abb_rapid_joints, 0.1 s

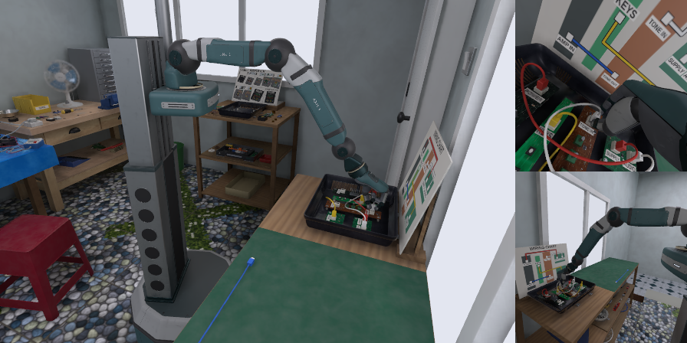R joints 17 80 65 -5 8, 731 -182 830, 7 7 -100, 92 -39 4, 0, tips 14 37 124, 16 58 125, 6 44 66. Torso joints 800. Base. Camera 376 -1080 1358, -4 91 -42, 100 6 2
MoveAbsJ [16.7,80.5,65.2,-5.1,7.9], vmax, fine, tool0;
g_MoveTo 0.0;
Set_thumb [14.5,37.2,123.7];
Set_index [16.0,58.0,124.7];
Set_middle [6.0,44.0,65.8];
Set_torso [799.7];
Set_base [0.0,0.0,0.0];

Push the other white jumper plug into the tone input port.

MoveAbsJ [16.7,81.7,64.2,-5.0,7.9], vmax, fine, tool0;
Set_thumb [19.7,71.7,105.6];
Set_index [23.0,23.7,105.1];
Set_middle [6.0,44.5,63.4];
